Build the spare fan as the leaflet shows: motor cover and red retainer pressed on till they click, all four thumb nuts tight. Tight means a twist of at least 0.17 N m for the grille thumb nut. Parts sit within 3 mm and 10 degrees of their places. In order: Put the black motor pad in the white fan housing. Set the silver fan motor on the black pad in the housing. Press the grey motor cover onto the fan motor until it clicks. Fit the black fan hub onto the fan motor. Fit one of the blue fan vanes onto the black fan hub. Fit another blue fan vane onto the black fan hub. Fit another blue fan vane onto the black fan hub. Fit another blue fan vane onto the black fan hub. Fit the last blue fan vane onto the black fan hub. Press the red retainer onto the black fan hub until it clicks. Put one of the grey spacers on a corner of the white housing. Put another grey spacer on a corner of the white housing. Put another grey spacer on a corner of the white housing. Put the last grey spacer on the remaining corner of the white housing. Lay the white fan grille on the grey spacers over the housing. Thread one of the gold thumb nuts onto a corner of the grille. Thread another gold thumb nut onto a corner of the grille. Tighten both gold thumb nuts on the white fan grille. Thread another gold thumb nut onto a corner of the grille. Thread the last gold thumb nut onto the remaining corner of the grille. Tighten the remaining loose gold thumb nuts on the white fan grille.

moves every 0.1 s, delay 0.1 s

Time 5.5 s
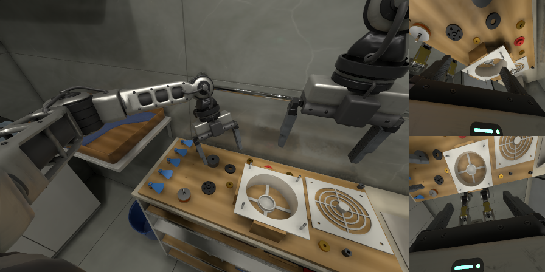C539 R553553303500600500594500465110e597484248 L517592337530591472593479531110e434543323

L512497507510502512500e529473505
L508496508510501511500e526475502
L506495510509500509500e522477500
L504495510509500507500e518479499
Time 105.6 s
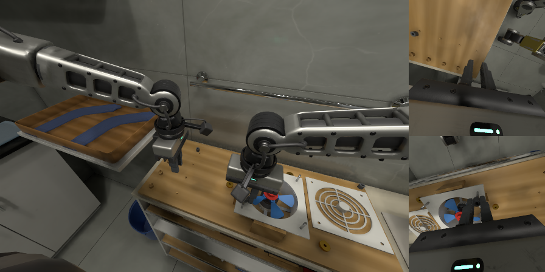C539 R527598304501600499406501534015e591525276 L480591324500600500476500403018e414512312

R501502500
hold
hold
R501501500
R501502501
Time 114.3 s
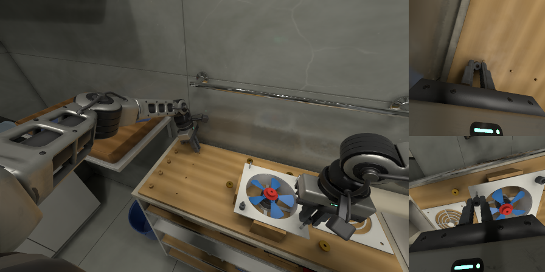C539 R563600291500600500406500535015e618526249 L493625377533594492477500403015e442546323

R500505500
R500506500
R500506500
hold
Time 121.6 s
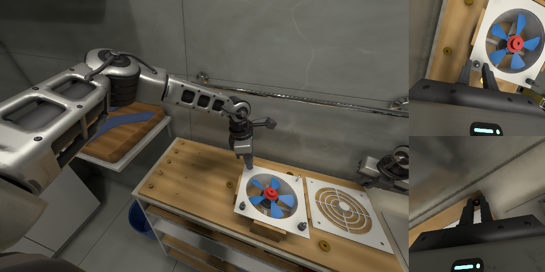C539 R641620331521594527579500438015e616541251 L540604339533594492477500403025e458526324

R500477500505500498500 L470483498501500505500
R500474500506499497500 L457485495502500507500
R497474500506499498500 L450486493502500508500
R483479500 L448488491502500509500
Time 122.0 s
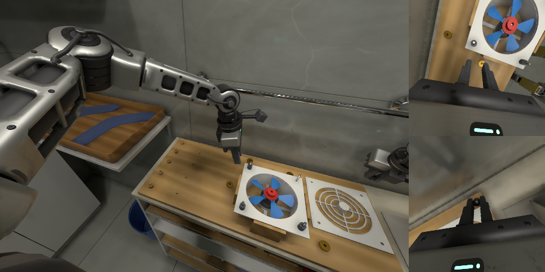C539 R641609331524591534579502439015e620535246 L525596338526596494477500403025e448518323

R466485499500500500500e501486497 L448492488502500510500
R454488498498500500500e498484503 L448496484502500510500
R448489498498500501500 L448498481501500510500
R446489498497501501500 L448497481501500510500
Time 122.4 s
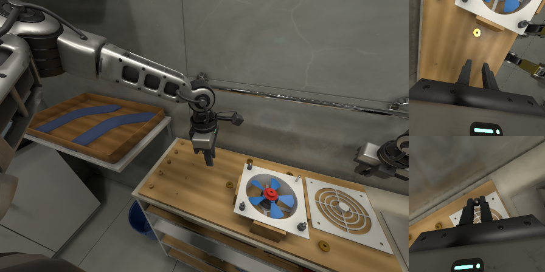C539 R625603330524591534579502439015e621530243 L503593332513599498477501403025e433510320

R446488498497501501500 L450496483502500509500
R446491497497500501500 L457496486501501507500e466507488
R445494496497500502500 L467497490500500505500e468517491
R445496496497500502500 L482499495500500503500e482512495
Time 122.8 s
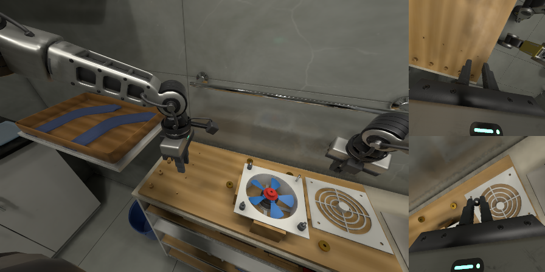C539 R601599329523593530579501438015e618526249 L483591325502600500477500403025e418509314

R446497496 L494500499
R453499496498500501500
R462501497
R478505498
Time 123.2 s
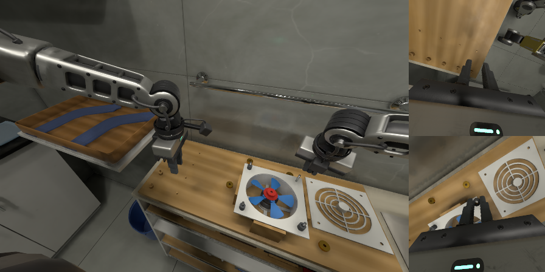C539 R579598327521594527579500438015e612524258 L480591324500600500477500403025e413512312

R493507499
R500505500
hold
hold
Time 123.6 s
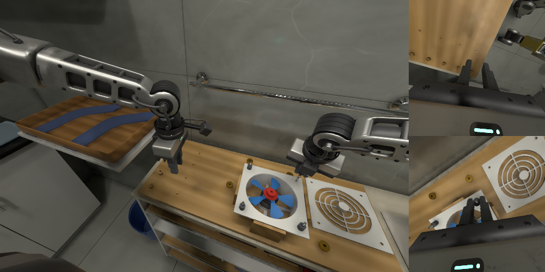C539 R576600327521594527579500438015e609525260 L480591324500600500477500403025e413512312

hold
R500501499
R499502499
R499504499
R500506500
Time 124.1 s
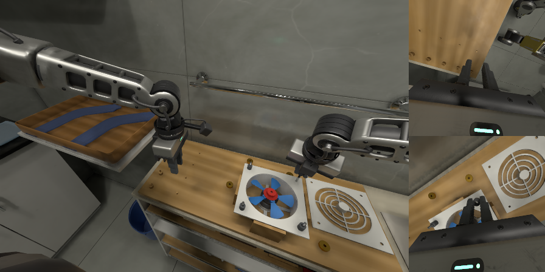C539 R576600326521594527579500438015e609525260 L480591324500600500477500403025e413512312

R500506500
R500505500
R500503500
hold
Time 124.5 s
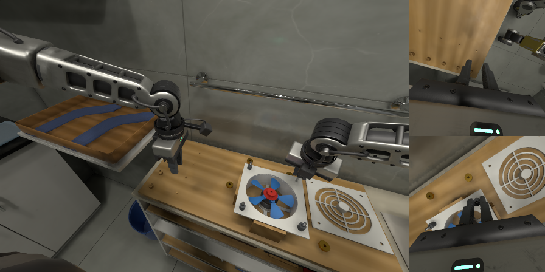C539 R576603326521594527579500438015e609526261 L480591324500600500477500403025e413512312

hold
R500507500
R500514500
R500516500
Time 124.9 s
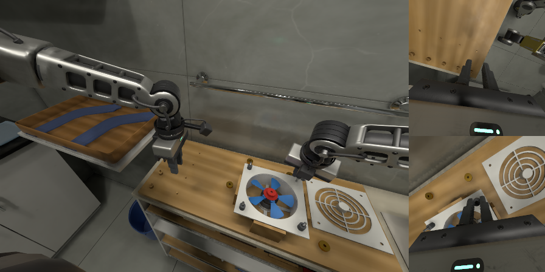C539 R576605326521594527579500438015e609527261 L480591324500600500477500403025e413512312

R500515500500500500509
R500509500
hold
hold
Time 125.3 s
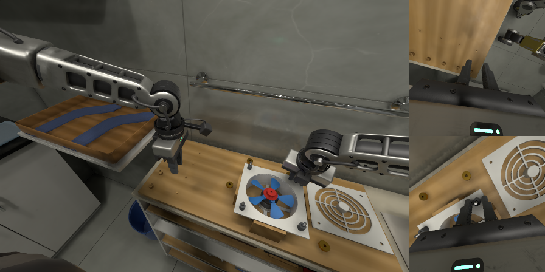C539 R576610326521594527579500438024e609530262 L480591324500600500477500403025e413512312

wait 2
R501495500
R501489500
R500483500e501489498
R498481500499500501513e500486498
R491481499496500503500e497490502
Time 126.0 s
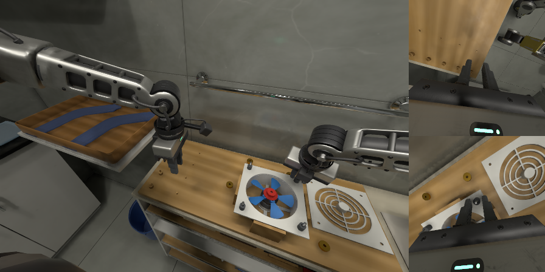C539 R576606326521594527579500438024e609528261 L480592324500600500477500403025e413512312

R481486497492500506500e494496506
R470499496487500510500e488503513
R463514494484500512500
R467519495486500511500 L500500500
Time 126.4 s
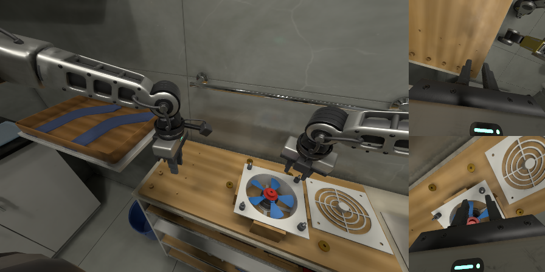C539 R568600325512598516579500438037e606525264 L480591324500600500477500403025e413512312

R476519495490500508500
R488514497495500505500
R496509499
hold
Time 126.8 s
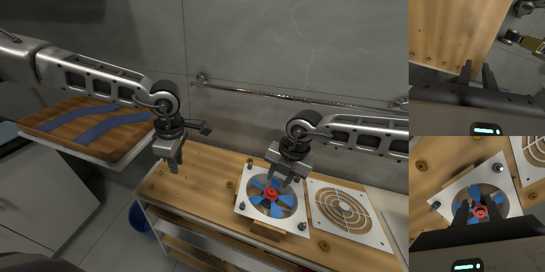C539 R557608323500600500579500438037e601532269 L480591324500600500477500403025e413512312

hold
R501500500
hold
hold
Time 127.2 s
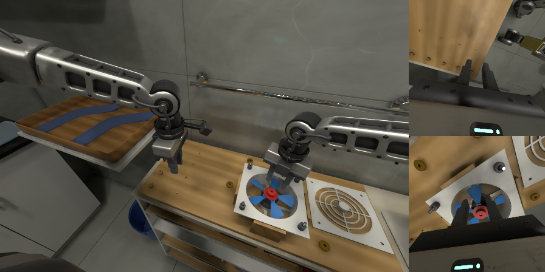C539 R557608323500600500579500438037e601532269 L480591324500600500477500403025e413512312

hold
R500501500
R500503500
R500507500
R500511500
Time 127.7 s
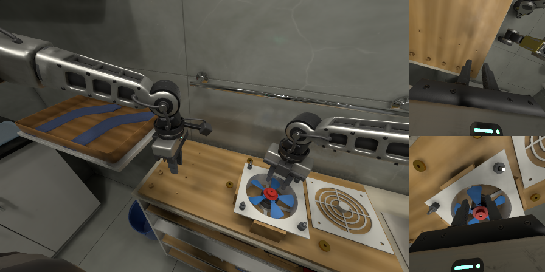C539 R557609323500600500579500438037e601532269 L480591324500600500477500403025e413512312

R500513500
R500511500
R500507500
hold
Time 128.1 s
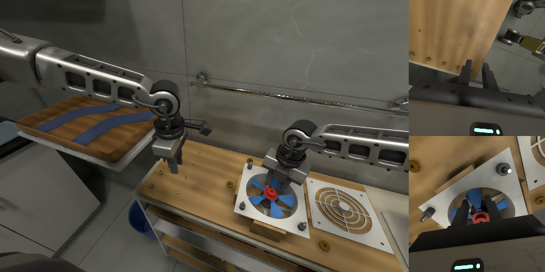C539 R557614323500600500579500438037e600535270 L480591324500600500477500403025e413512312

hold
R500500500500500500495
hold
R500500500500500500495
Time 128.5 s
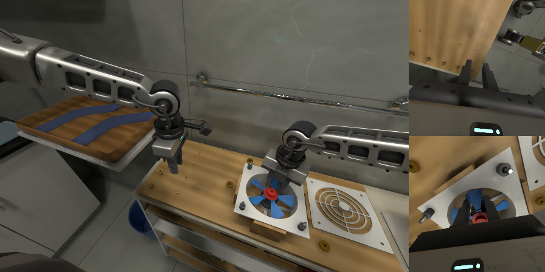C539 R557615323500600500579500438032e600535270 L480591324500600500477500403025e413512312

hold
R500500500500500500507
hold
hold
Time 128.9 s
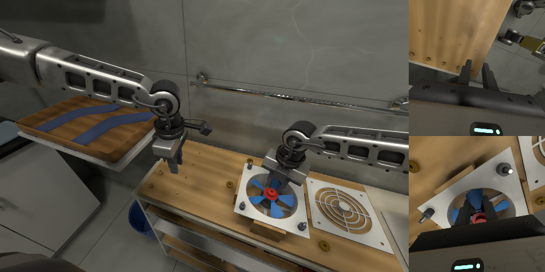C539 R557615323500600500579500438035e600535270 L480591324500600500477500403025e413512312

hold
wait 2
R500492500
R500485500500500500503
R500485501
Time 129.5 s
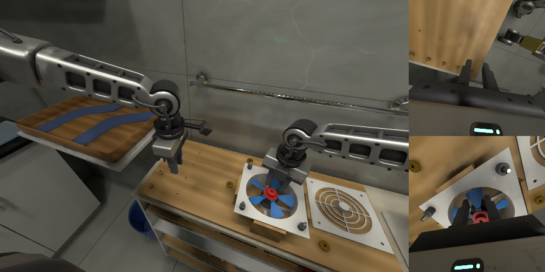C539 R557612323500600500579500438034e600535270 L480591324500600500477500403025e413512312

R500490501
R500494500
R500498500500501500500
R500500500
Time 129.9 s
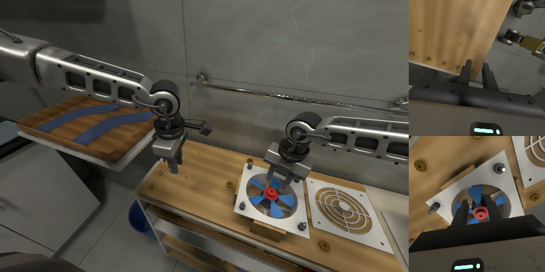C539 R557608323500600500579500438037e601532269 L480591324500600500477500403025e413512312

hold
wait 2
R500501499
R500503499
R500507499
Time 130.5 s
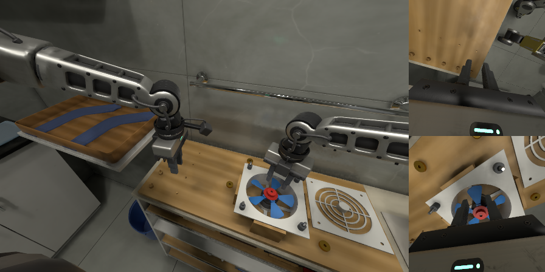C539 R557609323500600500578500438037e601532269 L480591324500600500477500403025e413512312

R500511500
R500513500
R500512500
R500507500
